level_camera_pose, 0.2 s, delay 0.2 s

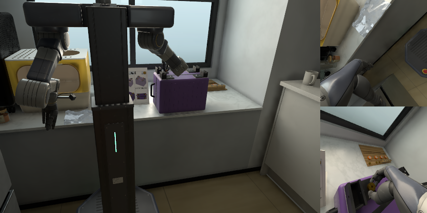R 56 430 1642, -3 100 2, 55 0 84, 18, tips 13 30 124, 23 65 125, 6 62 124, -10 41 58, -21 40 53. L -548 579 982, -13 86 -49, 28 -44 -85, 96, tips 15 12 123, 21 -106 124, 4 -106 125, -13 -107 122, -28 -104 102. Base. Camera 1392, 1 41 91, 100 -3 0
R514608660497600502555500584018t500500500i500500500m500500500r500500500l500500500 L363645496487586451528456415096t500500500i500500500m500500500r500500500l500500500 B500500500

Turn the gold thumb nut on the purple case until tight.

R514608661500600502596499528003t505518495i499492498m500494498r500501499l500501498
